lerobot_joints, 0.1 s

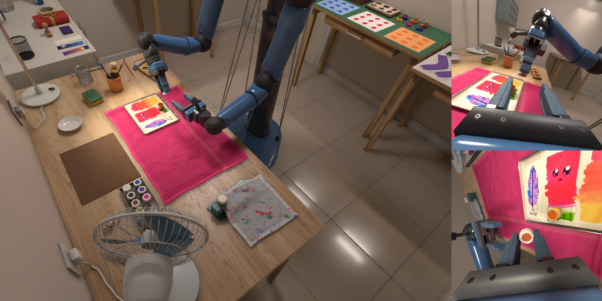R joints 4 13 102 42 -105 -166, 521 -101 870, 10 64 -76, -1 -76 -64, 29. L joints 1 13 72 87 -91 90, 514 3 874, 0 -100 -4, -100 0 7, 56. Torso joints 624. Base. Camera 1043 797 1656, -47 -44 -76, -73 69 5
{"right_j1.pos": 3.8, "right_j2.pos": 12.7, "right_j3.pos": 101.7, "right_j4.pos": 42.1, "right_j5.pos": -105.3, "right_j6.pos": -166.3, "right_grip.pos": 31, "left_j1.pos": 1.4, "left_j2.pos": 13.5, "left_j3.pos": 72.4, "left_j4.pos": 87.4, "left_j5.pos": -91.4, "left_j6.pos": 90.0, "left_grip.pos": 59, "t1.pos": 624.3, "forward.pos": 0.0, "left.pos": 0.0, "turn_left.pos": 0.0}

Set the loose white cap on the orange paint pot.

{"right_j1.pos": 0.4, "right_j2.pos": 14.6, "right_j3.pos": 100.9, "right_j4.pos": 32.0, "right_j5.pos": -106.5, "right_j6.pos": -165.9, "right_grip.pos": 26, "left_j1.pos": 0.7, "left_j2.pos": 15.1, "left_j3.pos": 69.1, "left_j4.pos": 87.0, "left_j5.pos": -90.5, "left_j6.pos": 87.4, "left_grip.pos": 62, "t1.pos": 624.3, "forward.pos": 0.0, "left.pos": 0.0, "turn_left.pos": 0.0}
